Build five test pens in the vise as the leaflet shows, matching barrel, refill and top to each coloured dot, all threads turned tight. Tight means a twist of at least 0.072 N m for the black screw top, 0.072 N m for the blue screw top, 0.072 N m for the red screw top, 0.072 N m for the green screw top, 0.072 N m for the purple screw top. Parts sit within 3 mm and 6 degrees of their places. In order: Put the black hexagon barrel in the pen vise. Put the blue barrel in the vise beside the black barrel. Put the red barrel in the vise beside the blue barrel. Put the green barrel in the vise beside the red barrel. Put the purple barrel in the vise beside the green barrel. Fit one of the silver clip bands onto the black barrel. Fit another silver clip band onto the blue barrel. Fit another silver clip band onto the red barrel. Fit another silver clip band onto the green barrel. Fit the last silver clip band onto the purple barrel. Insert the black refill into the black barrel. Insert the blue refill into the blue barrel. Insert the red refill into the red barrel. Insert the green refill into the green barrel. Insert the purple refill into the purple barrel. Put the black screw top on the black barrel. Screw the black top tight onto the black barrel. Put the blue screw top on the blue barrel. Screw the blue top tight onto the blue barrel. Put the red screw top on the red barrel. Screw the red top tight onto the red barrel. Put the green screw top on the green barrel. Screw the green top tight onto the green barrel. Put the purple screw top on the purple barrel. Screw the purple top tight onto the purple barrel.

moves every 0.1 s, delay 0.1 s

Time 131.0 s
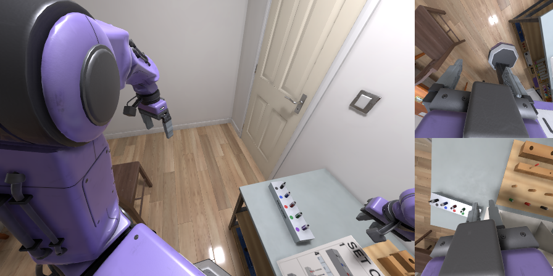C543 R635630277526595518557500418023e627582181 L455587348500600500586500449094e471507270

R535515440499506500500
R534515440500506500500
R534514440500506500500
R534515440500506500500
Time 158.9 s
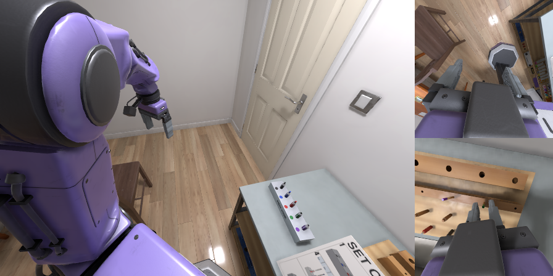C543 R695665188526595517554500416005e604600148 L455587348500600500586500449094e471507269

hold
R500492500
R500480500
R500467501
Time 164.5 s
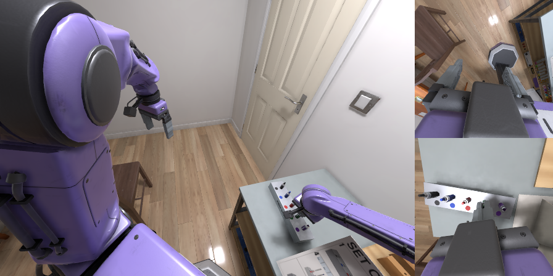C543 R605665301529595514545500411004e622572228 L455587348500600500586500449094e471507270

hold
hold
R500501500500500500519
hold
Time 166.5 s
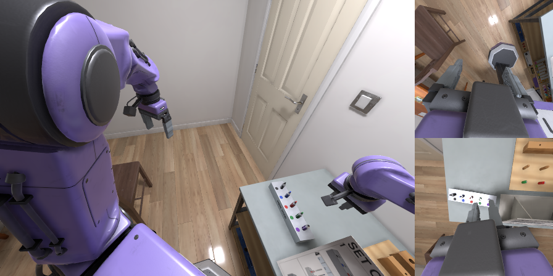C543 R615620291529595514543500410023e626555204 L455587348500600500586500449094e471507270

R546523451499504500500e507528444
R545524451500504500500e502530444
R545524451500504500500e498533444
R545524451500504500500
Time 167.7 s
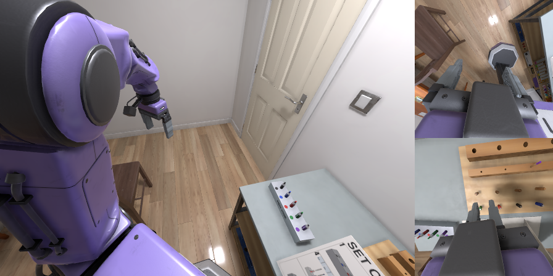C543 R660643242529595509530500405023e617583158 L455587348500600500586500449094e471507270

R545522451500504500500
R545523451500504500500
R545523451500504499500
R545523452500504499500
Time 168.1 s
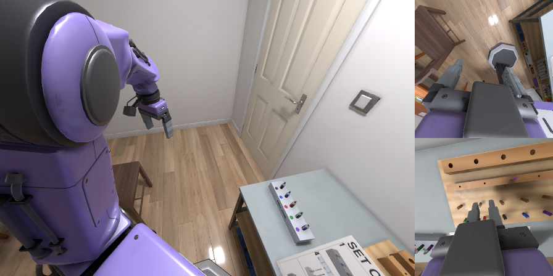C543 R676651226529595508526500403023e612588152 L455587348500600500586500449094e471507270

R543521454499504499500
R536518461
R528513470500503500500
R516507482
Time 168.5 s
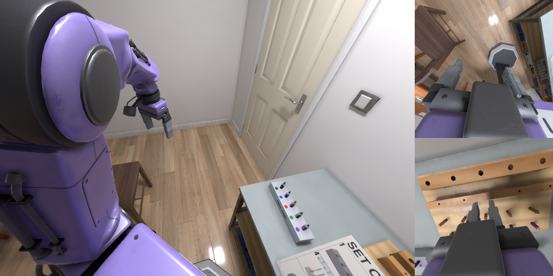C543 R688658212530595507523500403023e612588152 L455587348500600500586500449094e471507270

R508503492
hold
hold
hold
hold
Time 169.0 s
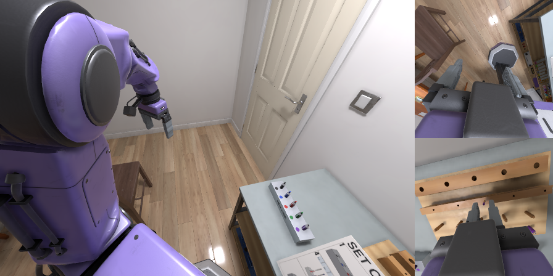C543 R690658210530595507521500402023e612588152 L455587348500600500586500449094e471507269

hold
R499507500
R499513500
R499518500
R500516500
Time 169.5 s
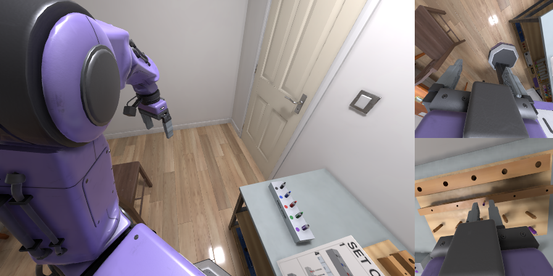C543 R690662210530595507521500402023e613588153 L455587348500600500586500449094e471507269

R500511500
hold
hold
hold
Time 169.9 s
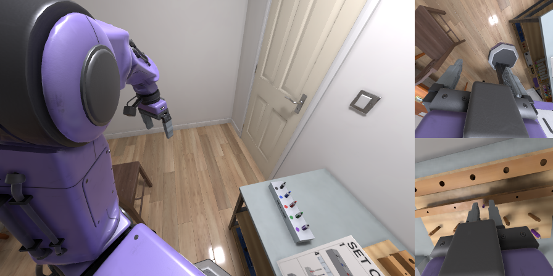C543 R690665210530595507521500402023e613587153 L455587348500600500586500449094e471507269

R500500500500500499477
hold
hold
hold
R500498500
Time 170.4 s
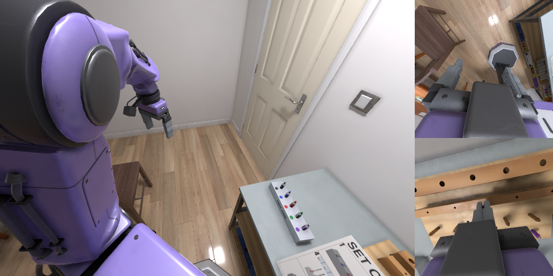C543 R690665210531595507521500402004e613588153 L455587348500600500586500449094e471507269

R500488500
R500475501
R499462501
R499455501
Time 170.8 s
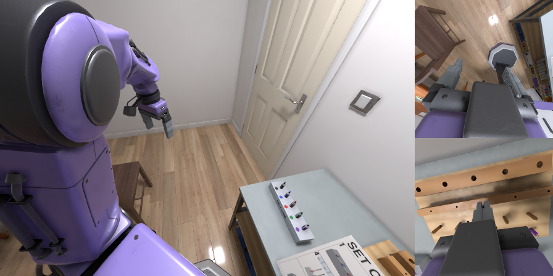C543 R690658210531595507522500402004e612588152 L455587348500600500586500449094e471507269

R498452503
R495452507499500501500
R488456518
R480463530499501501500
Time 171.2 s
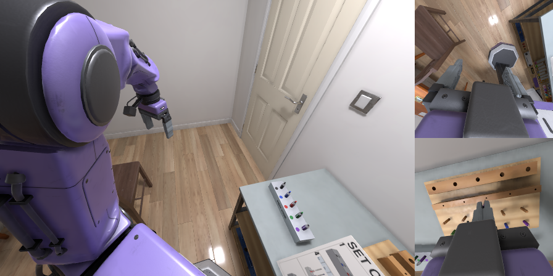C543 R689642212530595507521500402004e611588151 L455587348500600500586500449094e471507270

R471476542
R465487551500502500500
R461496555500502500500
R460499557
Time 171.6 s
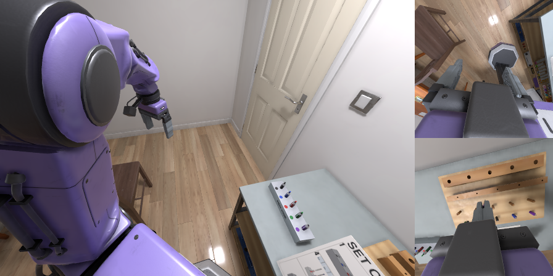C543 R678636227531595506519499402004e615584154 L455587348500600500586500449094e471507269

R459500556500502500500
R458500555
R455500553501502500500
R453500551
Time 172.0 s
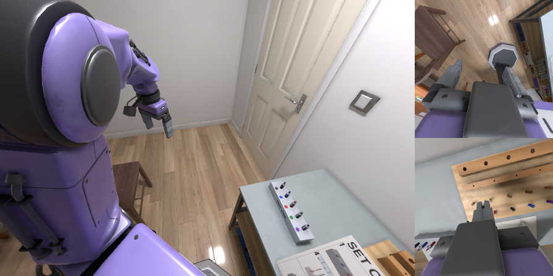C543 R664636246531595505517499402004e621579163 L455587348500600500586500449094e471507269

R450500548501501501500
R448500545500501501500
R446501542500502500500
R444500540
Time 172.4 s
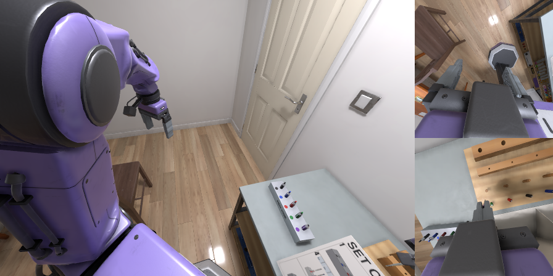C543 R647636261531595504515499401004e626573176 L455587348500600500586500449094e471507269

R443500539
R443500539500501501500
R443500539500502501500
R443500539
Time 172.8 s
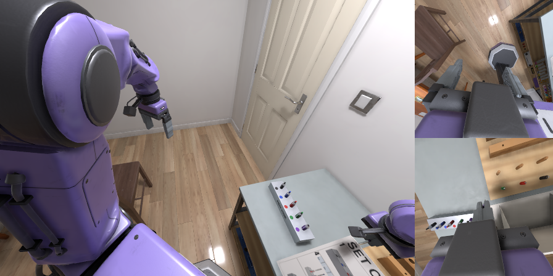C543 R628636274531595504514499401004e628566192 L455587348500600500586500449094e471507269

R443500539e495482558
R446502537501501500500
R457507529
R470511520
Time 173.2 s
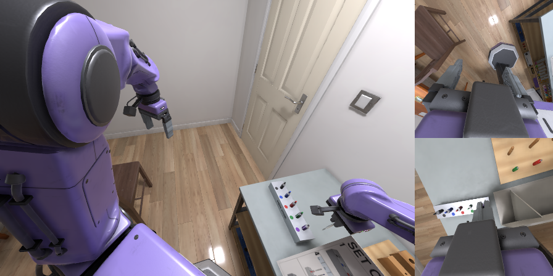C543 R611637286532595503512499401004e626560212 L455587348500600500586500449094e471507269

R484511510
hold
R499502501
hold
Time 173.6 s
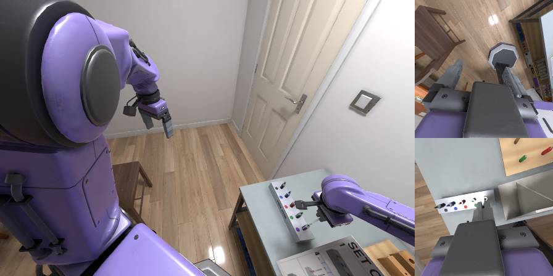C543 R606640289532595504512500401004e624560216 L455587348500600500586500449094e471507269

hold
hold
R500505500
R500511500
R500515499
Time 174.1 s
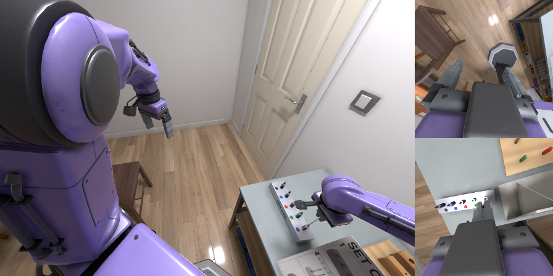C543 R606640289532595504512500401004e625560217 L455587348500600500586500449094e471507269

R500514500e501509503
R500510500
hold
hold
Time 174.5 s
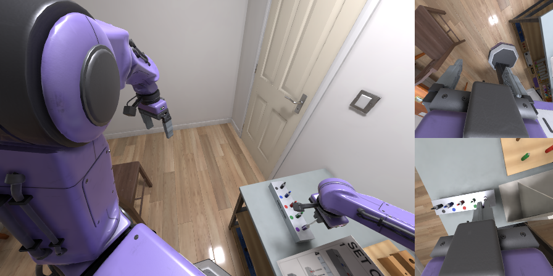C543 R606645289531595504512500401004e625562218 L455587348500600500586500449094e471507269

hold
hold
R500512500
R500524500
R500538500
